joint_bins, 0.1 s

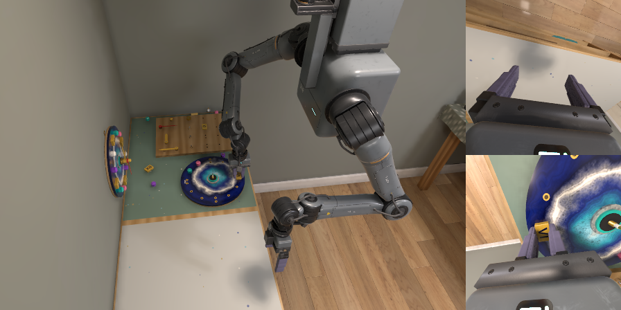R joints 53 34 -108 101 -54 -37 -120, 285 -150 33, 1 0 -100, 100 0 1, 25. L joints -37 10 6 134 11 -93 -6, 247 348 171, 9 18 -98, -8 98 18, 94. Torso joints 778. Base. Camera 499 887 1233, -12 -69 -71, -99 15 3

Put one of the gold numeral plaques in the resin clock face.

129 128 129 130 126 128 130 2 128 128 128 128 128 128 128 255 128 128 128 128
